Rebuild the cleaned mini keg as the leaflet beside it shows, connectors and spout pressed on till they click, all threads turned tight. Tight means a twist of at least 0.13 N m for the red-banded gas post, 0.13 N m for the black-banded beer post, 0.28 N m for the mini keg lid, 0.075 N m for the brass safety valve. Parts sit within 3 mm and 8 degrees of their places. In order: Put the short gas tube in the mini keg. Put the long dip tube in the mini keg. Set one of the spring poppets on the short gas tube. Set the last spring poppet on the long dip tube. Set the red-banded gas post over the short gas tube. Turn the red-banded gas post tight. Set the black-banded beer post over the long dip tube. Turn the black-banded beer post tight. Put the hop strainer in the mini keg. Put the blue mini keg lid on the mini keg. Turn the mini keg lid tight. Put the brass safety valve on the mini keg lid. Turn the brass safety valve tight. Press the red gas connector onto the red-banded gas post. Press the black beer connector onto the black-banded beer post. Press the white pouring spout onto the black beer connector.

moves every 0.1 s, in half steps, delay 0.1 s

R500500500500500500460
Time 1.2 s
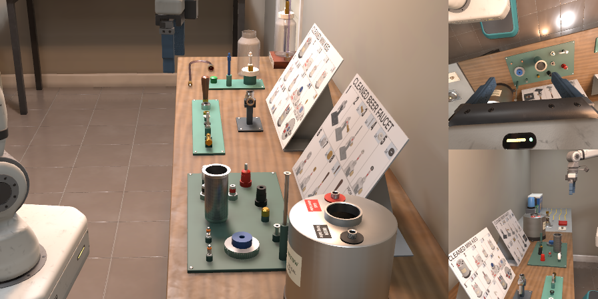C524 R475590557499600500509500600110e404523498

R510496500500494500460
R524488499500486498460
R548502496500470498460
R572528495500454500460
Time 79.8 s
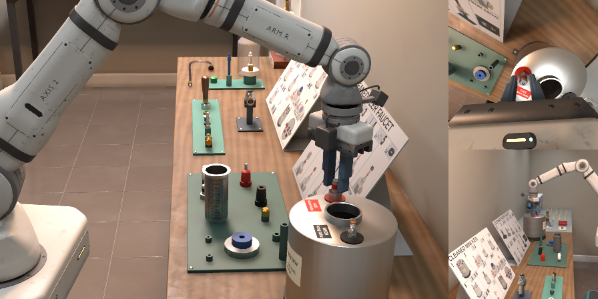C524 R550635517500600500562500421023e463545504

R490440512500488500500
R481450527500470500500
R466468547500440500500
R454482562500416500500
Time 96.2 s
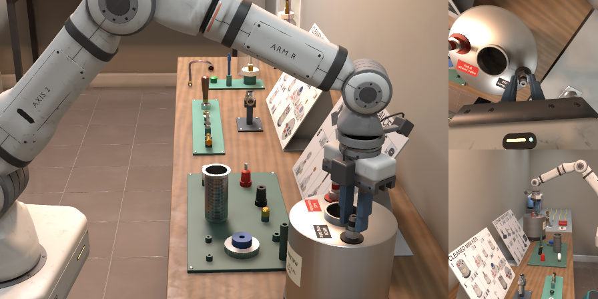C524 R552635483500600500567500426023e465546490

R500500500500390500500
R500500500500390502500
R500500500498390500500
R500500500498390500500
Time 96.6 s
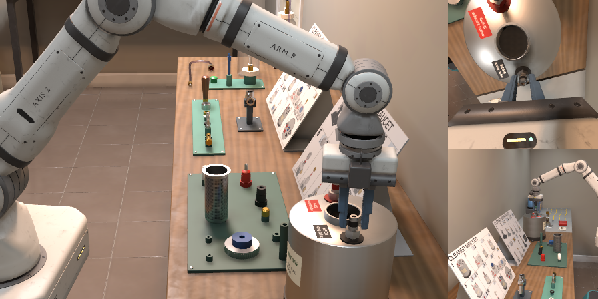C524 R552635483500600500600500496023e465546490

R498500500500390500500
R500500500500390502500
R500500500498390500500
R500500500498390500500
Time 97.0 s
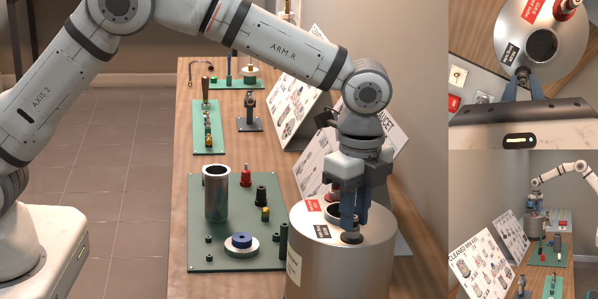C524 R552635483500600500573500569023e465546490

R498498500500390500500
R500498500500390502500
R500500500498390500500
R500500500498390500500
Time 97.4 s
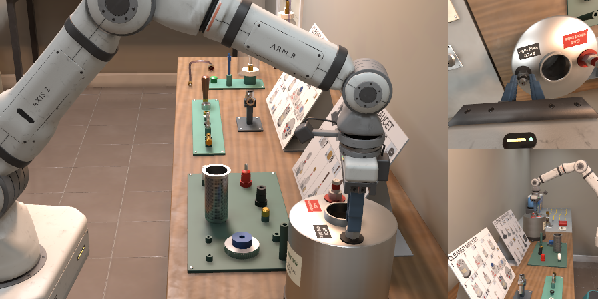C524 R552635483500600501501499600023e465546490

R498498500498390500500
R500500500500390500500
R500500500500390500500
R500500500498392500500
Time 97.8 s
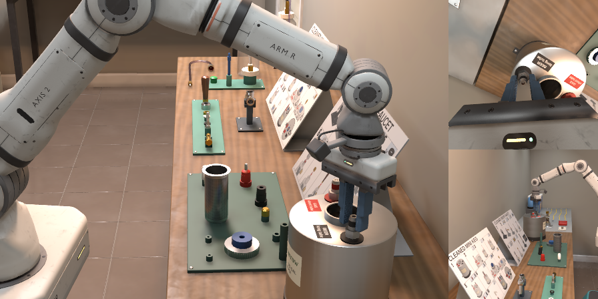C524 R552635483500600501429500571023e464546490

R500498500498392500500
R498500500498390500500
R500500500498392500500
R500500500500426500500
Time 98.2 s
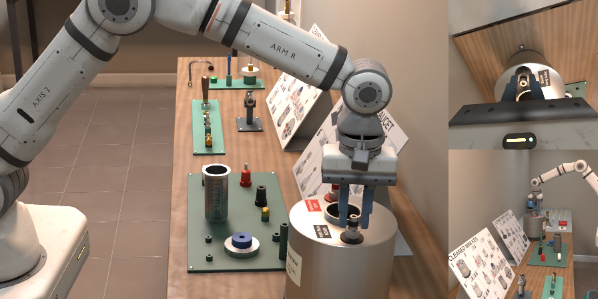C524 R552635483500600500400500500023e465546490

R500500500500468500500
hold
R498498500500500500485
hold
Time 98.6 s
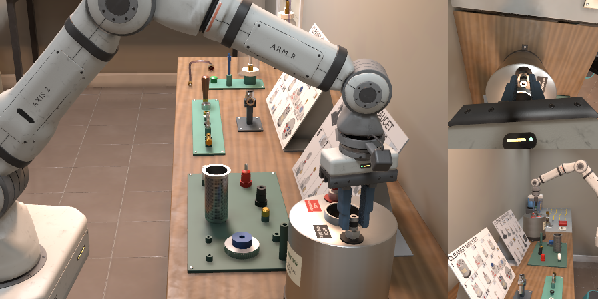C524 R552635483500600500403500476023e465546490

hold
R500500500
R500500500500504500500
R500500500500536500500
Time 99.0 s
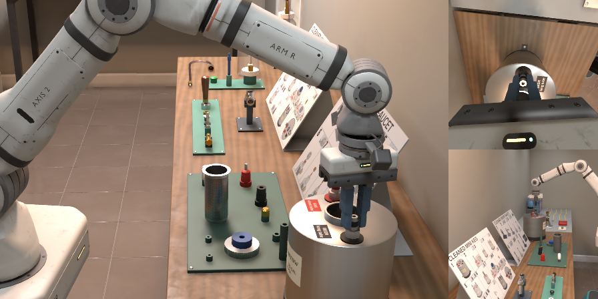C524 R552635483500600500403500477014e464545490

R500500500500578500500
R500500500500602500500
R500500500502608500500
R500500500502610500500
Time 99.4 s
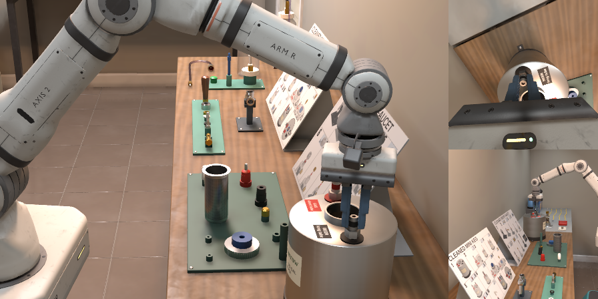C524 R552635483500600500405500532014e465546490

R500500500502610500500
R500500500500610500500
R500500500500610498500
R500500500502610498500
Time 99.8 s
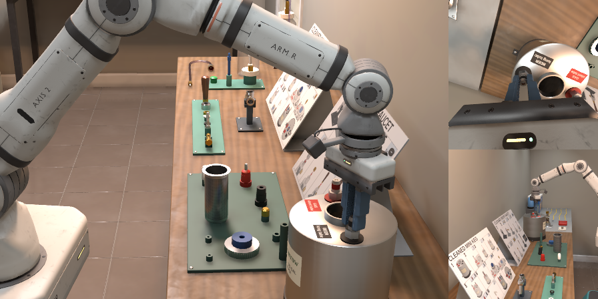C524 R552635483500600500456500590014e465546490

R500500500502610498500
R500500500502610500500
R500500500502610500500
R500500500502610500500
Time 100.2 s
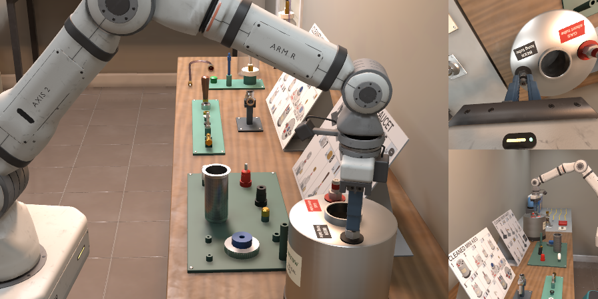C524 R552635483500600500534500594014e465546490

R500500500500610500500
R500500500500610500500
R500500500502610498500
R500500500502610498500
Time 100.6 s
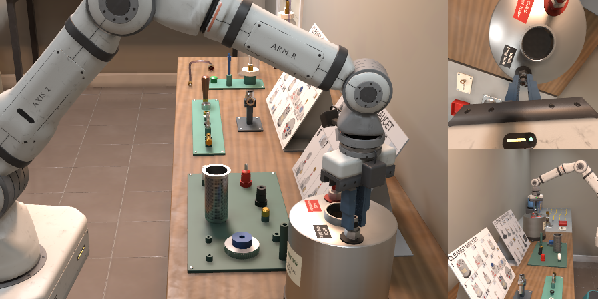C524 R552635483500600500591500542014e465546490

R500500500502610498500
R500500500502610498500
R500500500502610498500
R500500500502610500500
